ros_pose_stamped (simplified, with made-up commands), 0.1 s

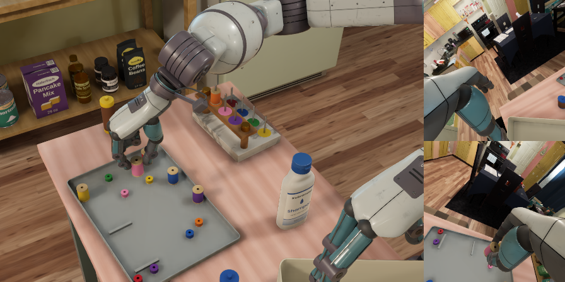R 795 -381 1066, 1 -1 -100, 98 -18 1, 9, tips 21 38 153, 23 79 155, 9 56 78. L 687 157 1330, 0 0 -100, -100 0 0, 119, tips 22 14 152, 30 -130 154, 6 -130 154. Base. Camera 1052 411 1886, -35 -64 -68, -88 47 2
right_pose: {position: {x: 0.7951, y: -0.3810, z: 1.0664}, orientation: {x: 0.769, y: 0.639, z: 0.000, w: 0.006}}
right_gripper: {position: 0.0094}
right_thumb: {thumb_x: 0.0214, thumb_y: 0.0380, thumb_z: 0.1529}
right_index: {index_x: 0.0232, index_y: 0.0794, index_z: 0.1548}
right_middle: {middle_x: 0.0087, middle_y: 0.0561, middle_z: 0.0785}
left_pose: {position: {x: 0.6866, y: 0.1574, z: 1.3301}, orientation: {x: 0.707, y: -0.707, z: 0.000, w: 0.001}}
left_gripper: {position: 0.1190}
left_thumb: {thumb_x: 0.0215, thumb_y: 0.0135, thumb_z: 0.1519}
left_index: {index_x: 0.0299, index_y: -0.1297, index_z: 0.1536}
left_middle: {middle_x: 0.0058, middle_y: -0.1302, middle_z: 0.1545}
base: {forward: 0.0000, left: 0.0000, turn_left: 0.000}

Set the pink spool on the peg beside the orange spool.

right_pose: {position: {x: 0.7465, y: -0.4059, z: 1.0684}, orientation: {x: 0.769, y: 0.639, z: 0.002, w: 0.000}}
right_gripper: {position: 0.0000}
right_thumb: {thumb_x: 0.0231, thumb_y: 0.0474, thumb_z: 0.1508}
right_index: {index_x: 0.0243, index_y: 0.0701, index_z: 0.1526}
right_middle: {middle_x: 0.0087, middle_y: 0.0553, middle_z: 0.0793}
left_pose: {position: {x: 0.6867, y: 0.1576, z: 1.3304}, orientation: {x: 0.707, y: -0.707, z: -0.001, w: 0.000}}
base: {forward: -0.0001, left: 0.0001, turn_left: 0.000}
